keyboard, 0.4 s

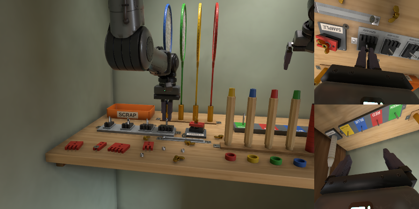R 499 50 832, 18 82 54, -94 -2 34, 94. L 40 256 905, 0 100 0, -98 0 19, 11. Base. Camera 318, 0 22 97, 100 -1 0

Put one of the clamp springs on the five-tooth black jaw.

L> f12 x11
